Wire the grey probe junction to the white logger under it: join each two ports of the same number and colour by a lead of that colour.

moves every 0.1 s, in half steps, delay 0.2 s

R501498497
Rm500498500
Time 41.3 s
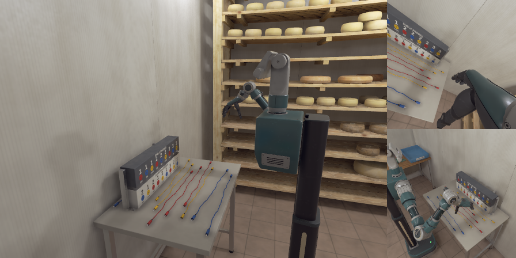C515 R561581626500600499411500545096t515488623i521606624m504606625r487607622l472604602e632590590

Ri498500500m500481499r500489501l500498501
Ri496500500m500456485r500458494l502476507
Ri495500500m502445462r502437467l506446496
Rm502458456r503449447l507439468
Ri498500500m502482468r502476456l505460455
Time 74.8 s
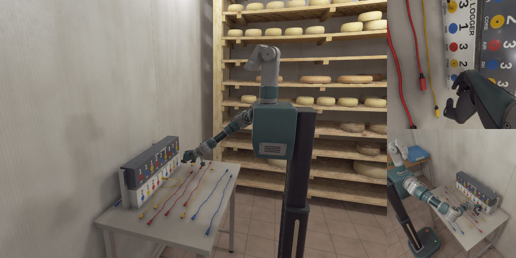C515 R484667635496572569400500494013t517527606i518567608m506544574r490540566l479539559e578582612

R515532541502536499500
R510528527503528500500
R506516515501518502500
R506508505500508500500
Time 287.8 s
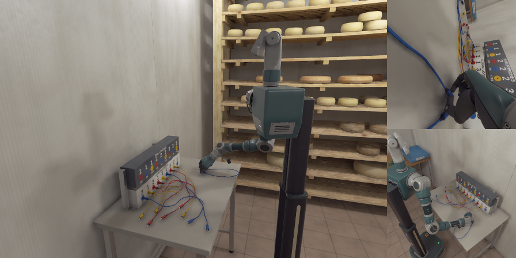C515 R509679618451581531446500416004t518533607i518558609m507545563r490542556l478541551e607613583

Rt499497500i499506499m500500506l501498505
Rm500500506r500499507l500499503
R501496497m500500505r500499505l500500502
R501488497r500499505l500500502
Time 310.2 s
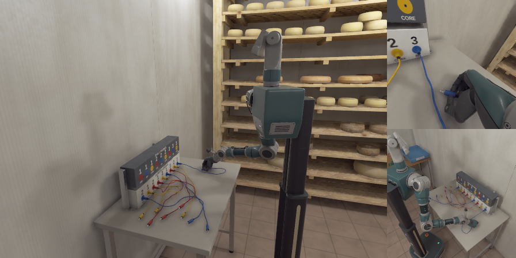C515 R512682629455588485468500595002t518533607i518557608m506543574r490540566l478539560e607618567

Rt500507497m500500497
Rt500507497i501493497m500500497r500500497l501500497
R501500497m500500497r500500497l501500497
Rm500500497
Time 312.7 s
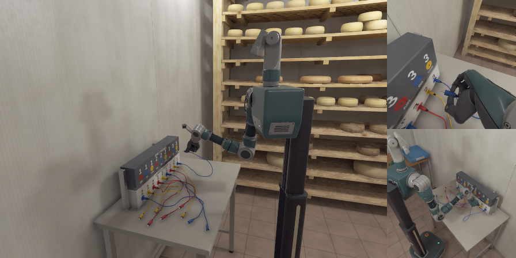C515 R481642617449586495529523593002t518534606i519557608m506545563r489543556l478542551e574620571

R496500500
hold
hold
hold
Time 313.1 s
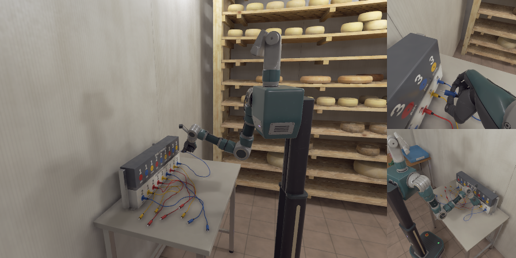C515 R477643618449586495531524592002t518534606i519557608m506544565r490542557l478541552e569620572

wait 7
R494496501499502498500
R484496504498504496500
R478496505498504496500
R478496505498504496500
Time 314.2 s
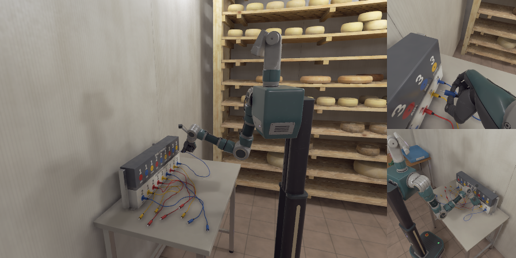C515 R476643619450586495532524592002t518534606i519557608m506544565r490542557l478541552e569620572

R480496506501504497500
R480496506501504497500
R480498506
R480498506
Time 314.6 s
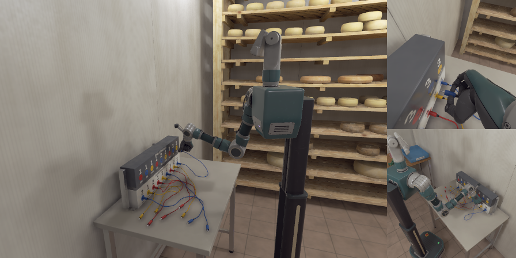C515 R471643620452588496535523591002t518534606i519557608m506544565r490542557l478541552e562618573

R485498505
R490498503
R494498501
R496498500
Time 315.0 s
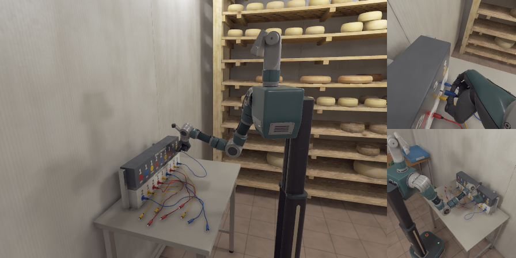C515 R467643622453588496536524590002t518534606i519557608m506544565r490542557l478541552e557617573

R496498500
R496498500
hold
hold
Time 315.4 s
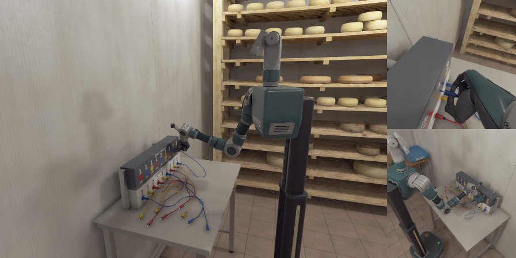C515 R465643622452588496536524590002t518534606i519557608m506544565r490542557l478541552e556616574

hold
hold
R502498499t502507497i501493497m500500501r500500501l500500501
R500498500t502512494i502489494
Rt502515492i502486492m500500499r501500500l500501500
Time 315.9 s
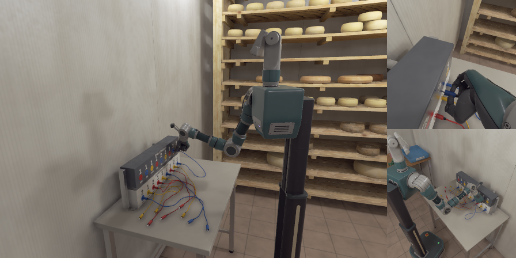C515 R465643622452588496536523590002t518534606i519557608m506544565r490542557l478541552e555616574

R497496499r500500499l500501499
R495496498t502516491i501485490m500500498r500501498
R493496499t503518490i502484489l500500499
R491498500t504520487i503481487
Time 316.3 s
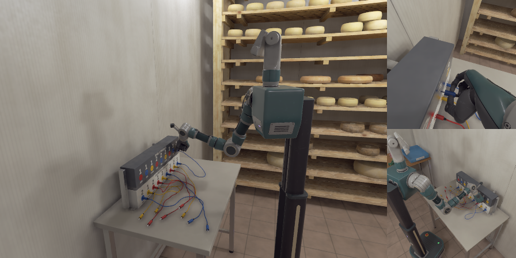C515 R464643622452588496536523590001t518535606i520556608m506544564r490542557l478542552e555616574

R492498502t505523485i505479485m500501499
R490498503t505526482i506477482
R488498504t505528480i506475480
R487498505t506530477i507473477
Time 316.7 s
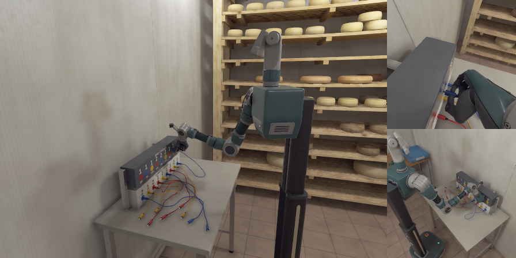C515 R463643622453588496536524590001t518535606i519556608m506545563r490543556l478542551e553615574

R488498504500502500500
R491498505i507473476
hold
hold
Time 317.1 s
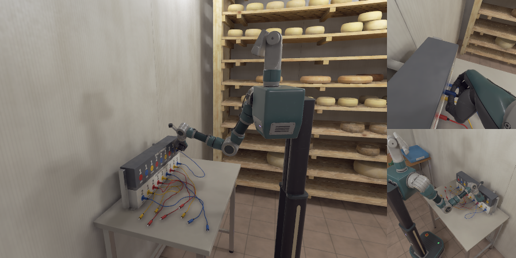C515 R461643623453588496536524590000t517536606i518557608m506545563r490543556l478542551e551614574

R488496504
R483496502
R483496502
Rt505528478l501500499
R492496502
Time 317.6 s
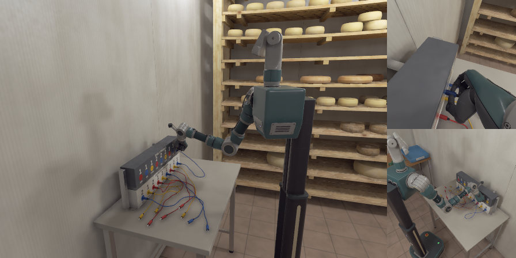C515 R461643623453588496537524590000t517536605i518557608m506545563r490543556l478542551e551614574

R500496500t504523484i505477483
R502498499t502508496i502491496l500500501
R502498499t500499500i500499500
Rt500499500i499501500
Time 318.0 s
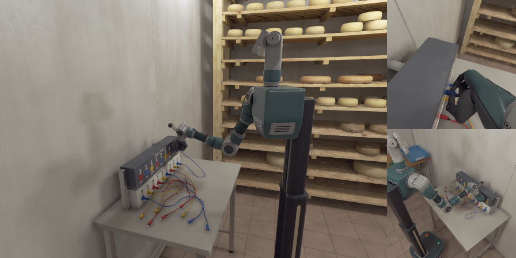C515 R461643623452588496536524590000t516536606i518557608m506545563r490543556l478542551e551614574

Rt500498500i499502500
R501498497t501498499i500502499
Rt501495500i500504499e503498510
Rt500496500
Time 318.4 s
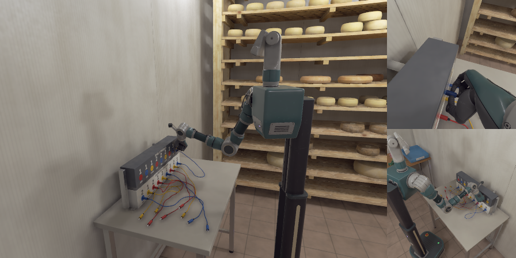C515 R461642623452588496536524590003t516534606i518559609m506545563r490543556l478542552e551614574

Rt500499500
Rm500499505r500498504l500500502
Rt500497500i499504500m500498507r500499504l501498505
R504494495t500496501m500498507r500499505l500499503
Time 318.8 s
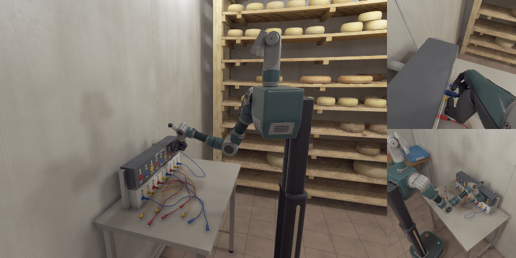C515 R461642623453588496536523590009t517530606i518563608m506545563r490543556l478542552e552614575

R511488495m500500506r500500502l501497504
R521478492500498500500m500500505r500500502l501498503
R530472489501494502500r500500502
R545468484501488502500
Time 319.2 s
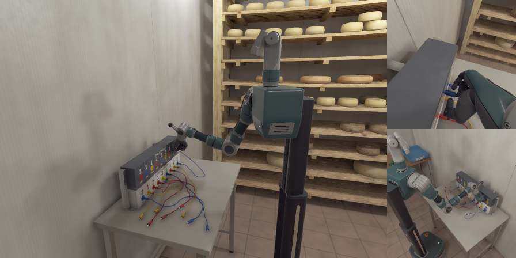C515 R462641622453588496536523590013t517527606i517567608m506543571r490542561l478540556e552614575

R557472475503482501500r500500502l500501501
R562480464505476502500
R556494451506472504500l500501501
R539510431505470502500r500499501e575514489
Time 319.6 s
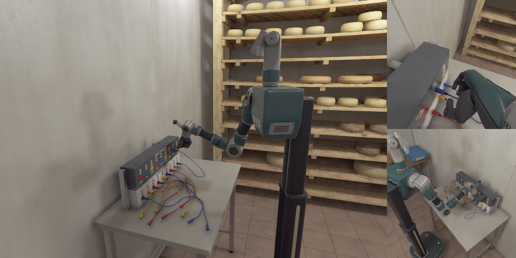C515 R469636620452588494531523592013t517527607i517567608m506543574r490542563l479538558e561617575

R522524415505468502500e563510483
R507534404504468503500r500499501e555510476
R504538402504468503500r500499501e551506481
R503540400506470504500e549500500
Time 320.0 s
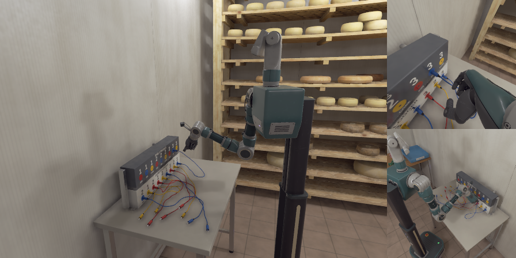C515 R479637606453587487508519598013t517527607i517567608m506543574r490541565l478539559e576620572

R505540399506470504500e544496511
R505540401504470503500e535498502
R503538400504468503500e529500490
R503540400504468503500e524502485
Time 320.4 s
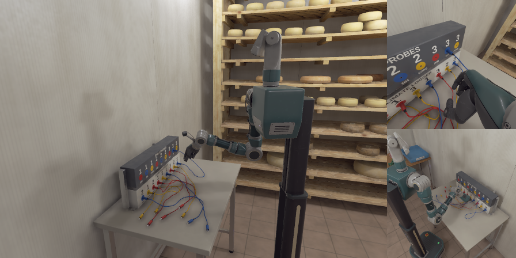C515 R479645585455587480486515598013t517527607i517567608m506543574r490540566l479539559e586621571

R503540400505470502500e518500491
R503538400506470504500e512498501
R503538400505468504500e504496512
R504540402504468503500e497500508
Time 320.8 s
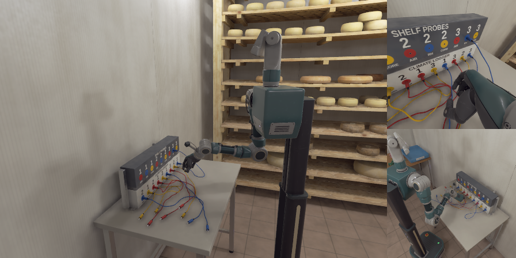C515 R480653564459587473465512593013t517527607i517567608m506543574r490540566l479539559e591621568

R504538402504470503500e494502496
R503538400505470502500
R504538402506470504500e485502492
R503540409505468504500e479502499
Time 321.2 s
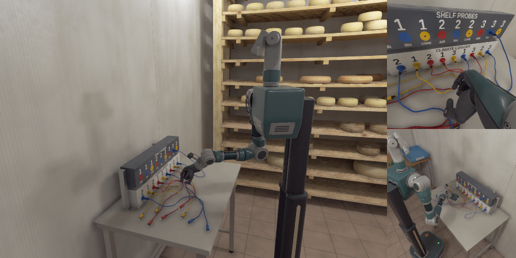C515 R480662543463587467444507583013t517527607i517567608m506543574r490540566l479539559e591621568

R503544422504468503500e479502499
R501544436504470503500e479502499
R501540450504474503500
R502530468504480503500
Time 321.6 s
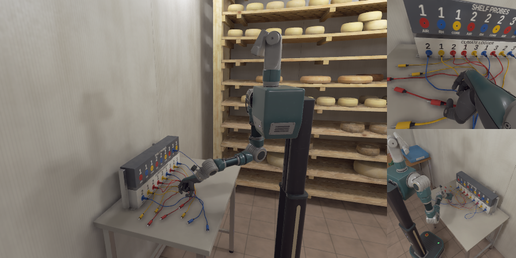C515 R481670524469588463427503568013t517527607i517567608m506543574r490540566l479539559e587622566

R501518479503486501500
R502510490
hold
R501500497
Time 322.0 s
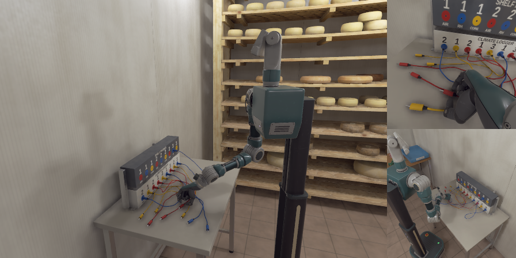C515 R481677516473588461417500556013t517527607i517567608m506543574r490540566l479539559e584622567

hold
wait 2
R497500499
R491504500
R487510502
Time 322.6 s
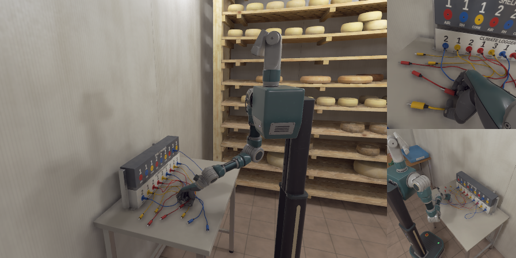C515 R481678516474588461417500556013t517527607i517567608m506543574r490540566l479539559e584622566

R490516503
R496516500
R500514500
R502508499t501505500i501495500
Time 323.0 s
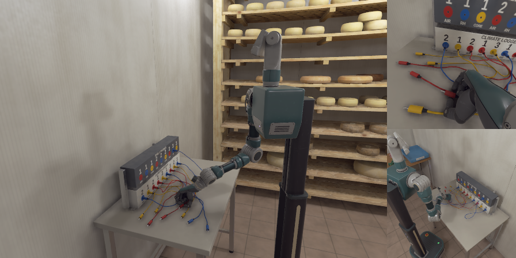C515 R479680516474588461417500556013t517527607i517567608m506543574r490540566l479539559e582622566

hold
R502504499i500495500
Ri500495500
R500502500i500495500
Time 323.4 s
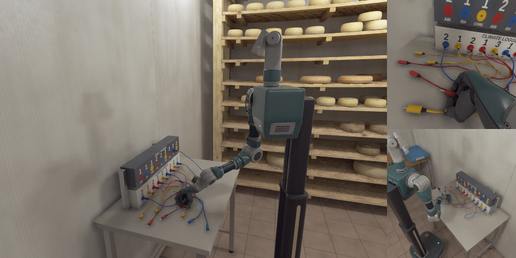C515 R479681516474588461417500556009t518529606i518563608m506543574r490540566l479539559e581622565

Rt499502500i500495500
Rt499503500i500495500
Rt500499500i501495500
Ri501495500
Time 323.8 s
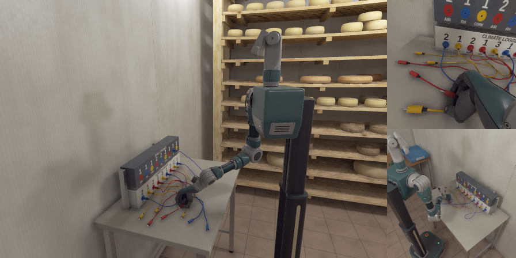C515 R478681516474588461417500556004t518531607i518558608m507543574r490540566l479539559e581622565

Ri501494499
Ri501494499
Rt499503499i500497498
Rt500507497i501495496m500500498r500500498l500500499
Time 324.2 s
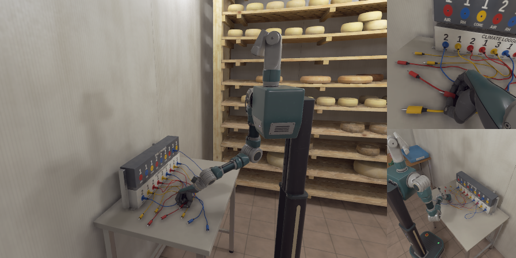C515 R478681517474588461417500556004t518530607i519555609m507543574r490540566l479539559e581622565

R505502497t500510496i501492495m500500497r500500497l501500497
Ri502491495m500500497
Rm500500497r500500497
Rt500508496i502490494m500500497r500500497l501500498
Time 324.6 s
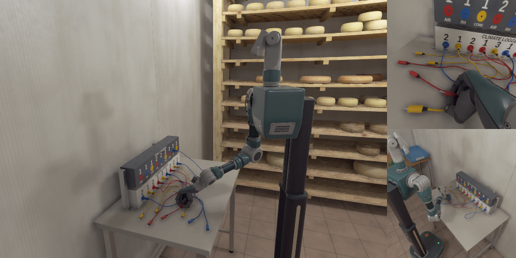C515 R478681516474588461417500556002t518533606i519555609m507543572r490540564l479539558e581622565

Ri501489494m500500497l500500498
Rm500500497r500500497l500500498
Rm500500497l500500498
R503498501t500507497i499490495m500500497r500501497l500501498
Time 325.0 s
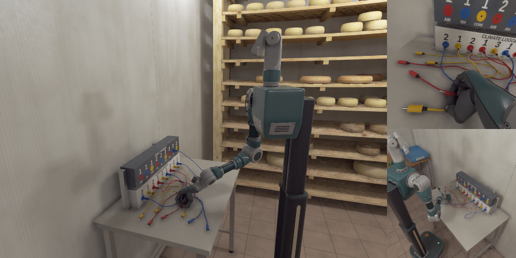C515 R478681516474588461417500556001t518534606i521556609m507544568r490540561l479539555e582622565

R505492504t500506497i498491495m500500497l500501498
R508482512500502500500t499504498i497493496l500501498
R512468519498504501500i499493496m500501499r499501499l500501499
R510458529498510501500r499502500
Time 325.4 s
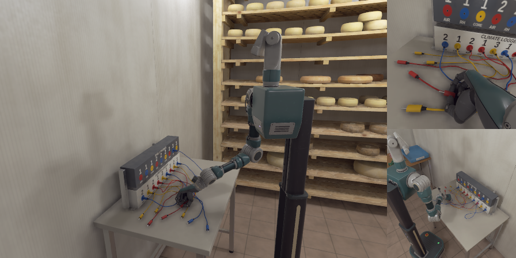C515 R479680517474588461417500556001t518533607i520556610m507544565r490541558l479540552e582622566

R501452538497520499500t500504498m500501501
R493452544495528498500
R487454545493534499500e502502490
R486458543495538498500e487500500
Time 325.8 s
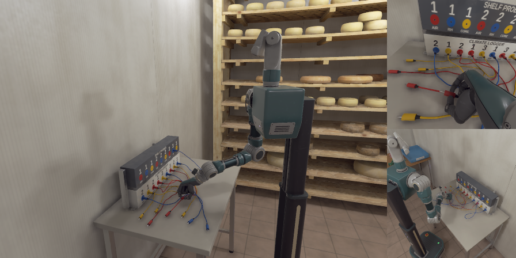C515 R480671525470588462424502564002t518533607i519556610m507545564r490542558l478541552e586621568

R484460539494540496500e479500497
R484460539492540497500e478502496
R486462539492540497500l500500501e473500500
R488460538495538498500e472502494
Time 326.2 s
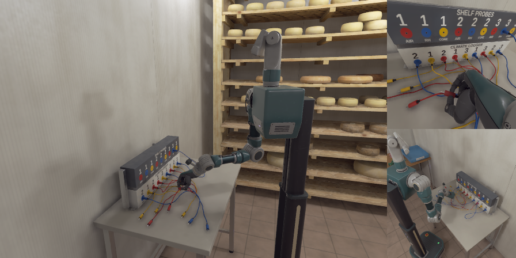C515 R476662534462586467444507582002t518533607i519556610m507545565r490542558l478541552e584622567

R486460539495538498500e467500497
R488462538494538496500e462498499
R486460539494540496500e455494509
R486460539492540497500e454494508
